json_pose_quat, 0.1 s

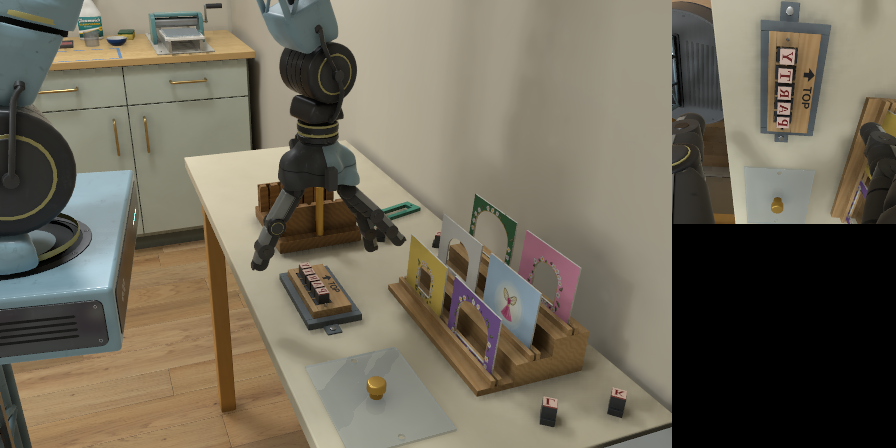R 440 156 906, -1 0 -100, 99 15 -1, 152, tips 0 -92 176, 30 123 158, 0 90 179, -30 123 158. Camera 274 -733 1378, 19 88 -43, 98 -21 1
{"arm": {"position": [0.440, 0.156, 0.906], "rotation": [0.001, -0.652, -0.758, 0.002], "gripper": 0.152, "thumb": [0.000, -0.092, 0.176], "index": [0.030, 0.123, 0.158], "middle": [0.000, 0.090, 0.179], "ring": [-0.030, 0.123, 0.158]}}

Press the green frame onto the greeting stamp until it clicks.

{"arm": {"position": [0.442, 0.158, 0.914], "rotation": [0.001, -0.650, -0.760, 0.002], "gripper": 0.145, "thumb": [0.000, -0.084, 0.176], "index": [0.030, 0.125, 0.157], "middle": [0.000, 0.082, 0.179], "ring": [-0.030, 0.124, 0.157]}}
